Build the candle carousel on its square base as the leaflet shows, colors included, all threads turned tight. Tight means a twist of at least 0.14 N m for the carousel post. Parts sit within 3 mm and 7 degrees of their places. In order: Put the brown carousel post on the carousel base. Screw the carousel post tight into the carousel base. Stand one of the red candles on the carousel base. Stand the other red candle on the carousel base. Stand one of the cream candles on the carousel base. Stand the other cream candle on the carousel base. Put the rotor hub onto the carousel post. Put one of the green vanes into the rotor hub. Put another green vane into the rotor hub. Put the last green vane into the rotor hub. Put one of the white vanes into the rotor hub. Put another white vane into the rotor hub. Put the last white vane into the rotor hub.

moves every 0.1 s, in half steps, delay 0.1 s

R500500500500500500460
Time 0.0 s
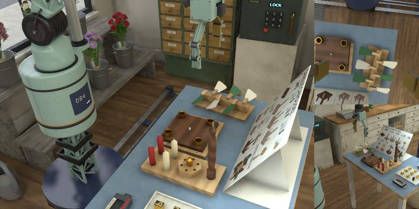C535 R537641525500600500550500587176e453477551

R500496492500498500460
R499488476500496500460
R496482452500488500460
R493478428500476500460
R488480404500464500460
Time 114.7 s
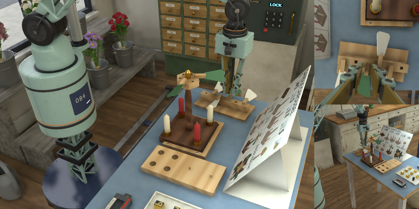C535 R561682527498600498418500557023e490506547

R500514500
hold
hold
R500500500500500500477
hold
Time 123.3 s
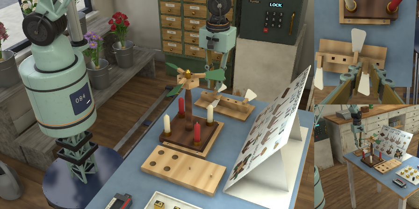C535 R547679537498600498418500558023e482498553

hold
R500518500
R500532500
R502538500
R502528500
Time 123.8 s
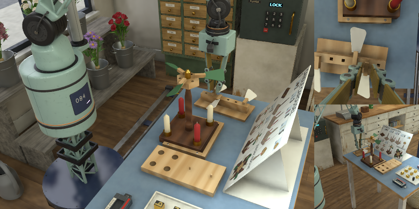C535 R547683537498600498418500558023e484499552

R500516500
hold
hold
R500498500500500500477
hold
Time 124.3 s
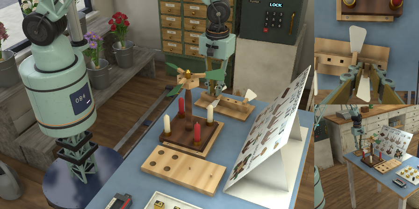C535 R547686537498600498418500557023e486502552

hold
hold
hold
hold
hold
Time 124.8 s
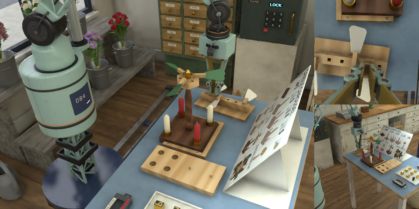C535 R547686537498600498418500557011e486502552

R500498498504500500500
R500496498506500500500
R500488498506500500500
R500480500
R500472500
R500472500
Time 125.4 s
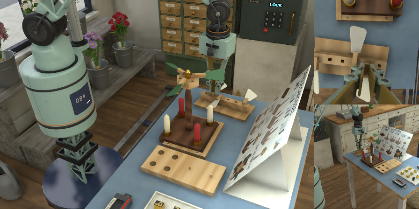C535 R547683537498600501418498558011e485501550

R500482500
hold
hold
hold
hold
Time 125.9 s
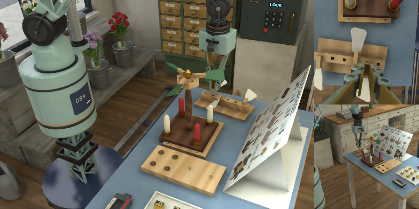C535 R547680537498600501418498557011e483498551

R500482498
R496462492
R487434479500498500500
R480418461500496500500
R470402449498496502500
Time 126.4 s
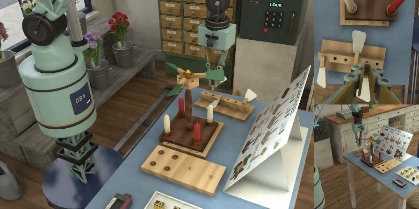C535 R546673535499600501418499557011e477494551

R468394443498496502500
R470388449498494502500
R472384455498494504500
R468390451496496504500
R459402438496496504500
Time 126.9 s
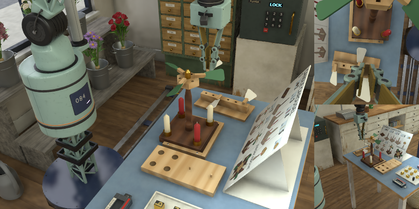C535 R538645522500600500415500553011e457480548

R449426420498496504500
R444448408498494504500
R448472412
R455486424496498502500
R468496445
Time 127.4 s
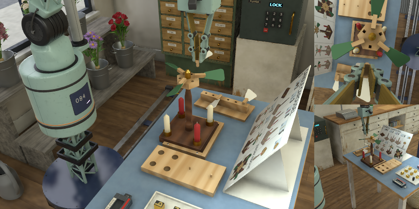C535 R526628503499600500413500549011e441472544

R478502465
R491504482
R498504492
hold
hold
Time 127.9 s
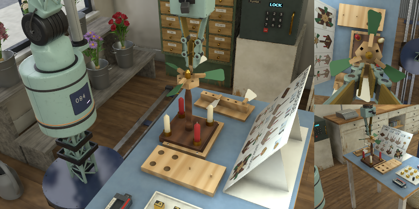C535 R521627494499600498413500549011e438472541

hold
R500504502
R500508502500502500500
R500510502
R500510502
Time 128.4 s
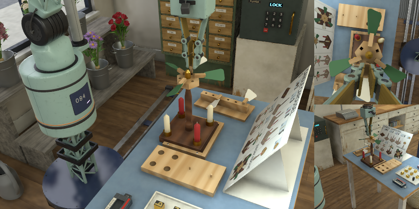C535 R521628495499600497413500550011e439472541

R498510500
R500510500
R500508500
R500508500
R498508500
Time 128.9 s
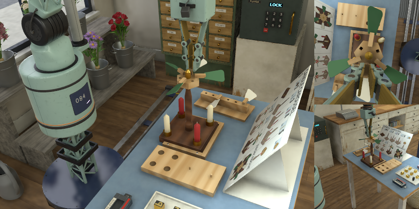C535 R521631495498600497413500550011e440473540

R498510498500498500500
R500510498
R500510500
R500506500
hold
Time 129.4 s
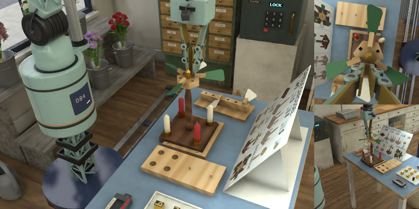C535 R521633495498600497413500549011e441474539

hold
hold
R500500500500500500510
R500500500500500500508
hold
hold
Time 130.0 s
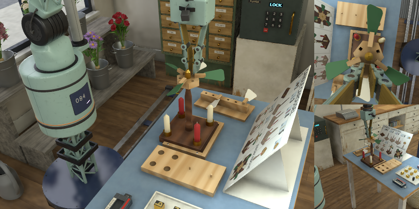C535 R521633495499600497413500549017e442474539

R500490500
R500472500
R512454503
R532446509
R563466517500502502504
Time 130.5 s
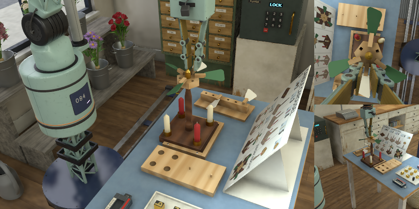C535 R521628495499600497413500549019e439472541

R593500528
R610540537500504500500
R606568539500504500500
R594586540500504498500
R588600538502504496500
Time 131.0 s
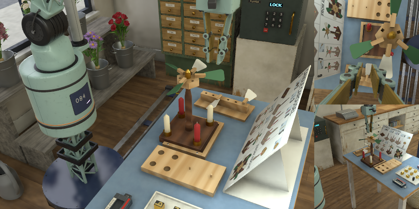C535 R543630502497600497414499552023e455480542

R580604539502506496500
R574606537500506494500
R572610539500504494500
R568610539500504494500
R561604533
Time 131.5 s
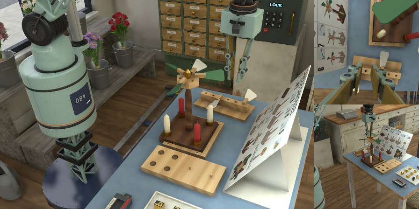C535 R563656511496600498417498555023e479497541

R551594528500502496500
R535574521500502494500
R519554513
R506532506
hold
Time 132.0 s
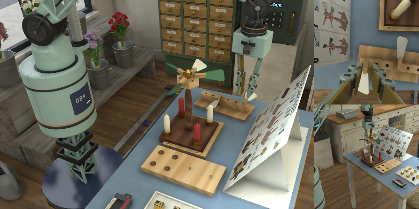C535 R575677517497600497418499557023e494512542

hold
R500500500
hold
R500510500
R500524500
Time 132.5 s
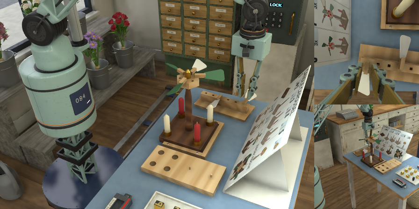C535 R575679517499600498418500557023e494512542

R500536500
R500536500
R500522500
R500510500
hold
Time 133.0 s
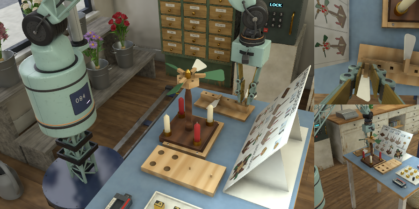C535 R575686517498600498418500557023e497516541

hold
R500500500500500500477
hold
hold
hold
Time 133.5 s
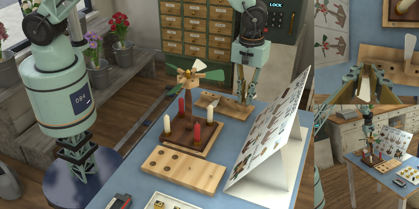C535 R575686517498600498418500557012e497516541

hold
hold
R500500500502500498500
R498498498502500496500
R498492498502500494500
R500482500
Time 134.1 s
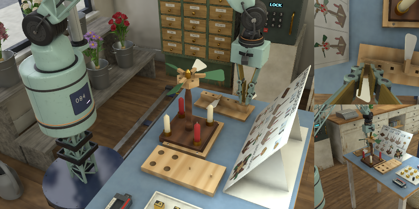C535 R575686517500600498418501557011e497516541

R500474500
R500470500
R500476500
hold
hold
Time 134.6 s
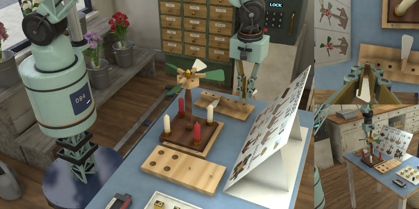C535 R575680517502600499418502557011e493512541

hold
hold
R496486492500504500500
R489468480500510500500
R478442463502526500500
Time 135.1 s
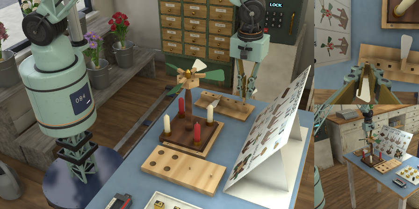C535 R574679517501600498419502558011e493511541

R474424447502544500500
R467412431504562502500
R469406425504572504500
R469404421502578504500
R469404421502578504500
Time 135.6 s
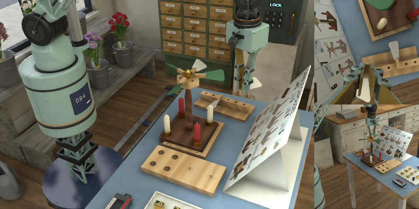C535 R568660503502600500450501586011e480501535

R465404421502578504500
R463408422502578504500
R451410426500578506500
R437414433500578506500
R418422449500578506500
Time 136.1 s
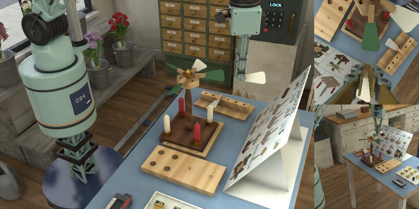C535 R558636483501600501517498598011e466491528

R400436466500578506500
R385456487500578506500
R382476501502572506500
R396504510502556506500
R419524514502536508500
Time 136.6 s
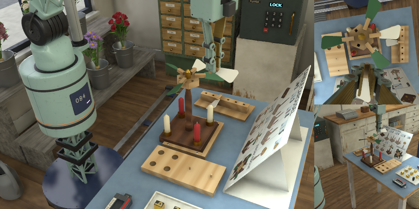C535 R532621476501600502576498565011e445478529

R452534510500518508500
R478530505
R494518502
hold
hold
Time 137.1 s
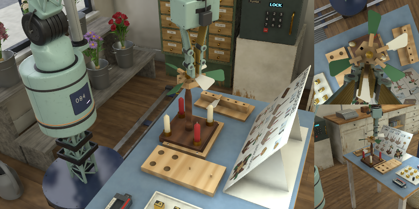C535 R521627478498600503586500551011e441476530

hold
R500502500
R502504500500502500500
R502508500
R502510500
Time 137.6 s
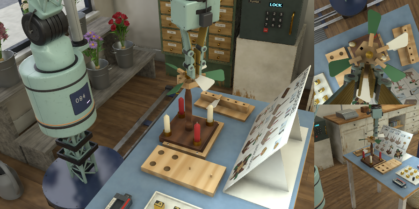C535 R521628478498600503586500550011e441476530

R500510500
R500510500
R500510500
R500510500
R500510500
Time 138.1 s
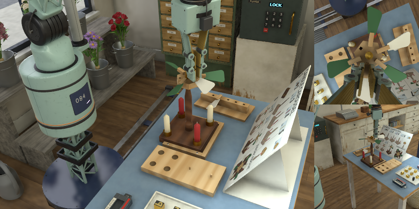C535 R521631478498600503586500551011e443477529

R500510500
R500508502
R500508502
R498508500
R500506500
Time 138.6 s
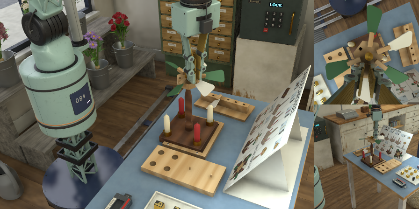C535 R521633478498600502586500551011e444478529

R500502500
hold
hold
R500500500500500500510
R500500500500500500508
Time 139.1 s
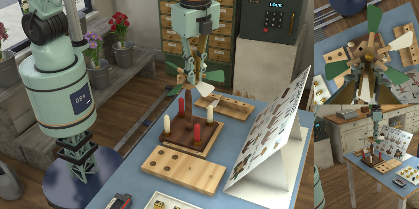C535 R521633478498600503586500551011e444478528

hold
hold
R500490500
R500474500
R506456506
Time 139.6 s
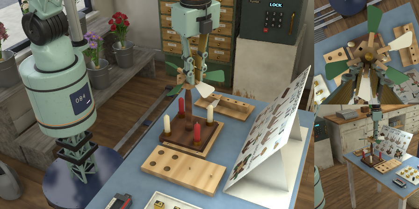C535 R521632478498600503586500551019e444478529

R517446517500504500500
R538454538500516500504
R561474561500530500500
R577504579500542500500
R580532585502548500500
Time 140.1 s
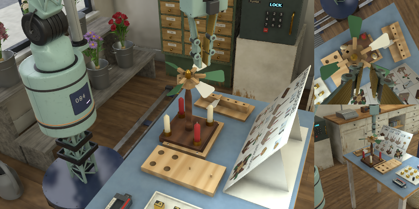C535 R530622487499600502593500538019e442475535

R574554585502550500500
R564572581502550498500
R555584578502550498500
R543590572502550496500
R535600569502550496500
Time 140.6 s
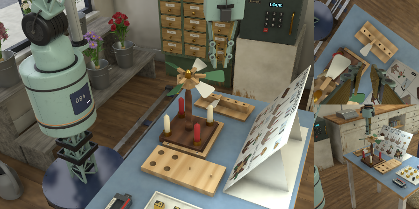C535 R547638508498600502600502494023e458482541

R525604565502550496500
R517610559502550496500
R508610552502548496500
R500602544502540496500
R493592534502530496500
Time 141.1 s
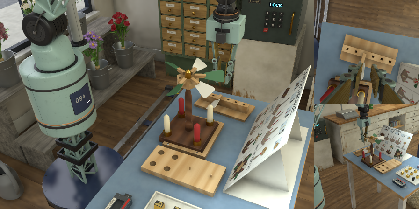C535 R552665523500600502588501452023e474493544

R489570522502518498500
R493548512
R494528506500502498500
hold
hold
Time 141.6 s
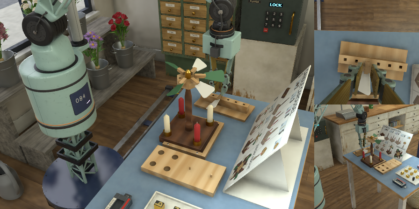C535 R551679527501600502582500442023e482499545

hold
hold
R502516500
R502532500
R502538500
